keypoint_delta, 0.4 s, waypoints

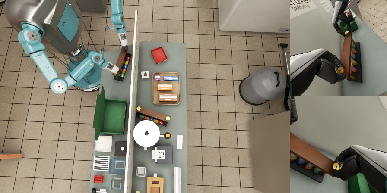R -214 1367 525, 0 100 1, 91 0 -42, 18, tips 15 31 124, 24 64 125, 6 63 125. L -154 1367 728, 0 100 1, -38 -1 92, 18, tips 16 -29 124, 24 -62 126, 6 -63 125. Base. Camera 1504, 0 97 25, 100 0 0

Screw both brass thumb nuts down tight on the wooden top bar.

R501501501519499500482500499t503514496i499494498m500494498 L502500500514500486487499510t500486496i499505498m500506497 B500500500
